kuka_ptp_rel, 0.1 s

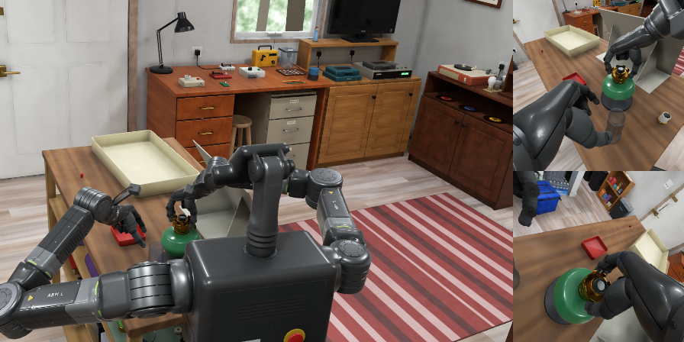R joints 97 18 -93 84 -105 57 -145, 553 37 156, 0 0 -100, 80 60 0, 56, tips 15 12 124, 24 82 125, 6 82 126, -9 40 59, -21 40 53. L joints 46 57 -28 121 77 -71 49, 436 174 191, -9 -53 -84, -98 17 0, 38, tips 15 -10 124, 15 -83 126, 6 -44 74, -10 -41 66, -22 -39 60. Torso joints 305. Base. Camera -918 390 1049, 84 -33 -42, -32 -94 10

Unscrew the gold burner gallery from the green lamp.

R: PTP_REL {A1 0.83, A2 -1.43, A3 -1.00, A4 0.51, A5 -3.28, A6 3.54, A7 9.67}
R: GRIP(61.6)
R: SET_thumb({thumb_x 0.0, thumb_y -2.4, thumb_z 0.0})
R: SET_index({index_x 0.0, index_y 1.2, index_z 0.0})
R: SET_middle({middle_x -0.1, middle_y 1.5, middle_z 0.0})
R: SET_ring({ring_x 0.0, ring_y 0.1, ring_z 0.9})
R: SET_little({little_x -0.1, little_y -0.5, little_z 0.9})
L: GRIP(38.0)
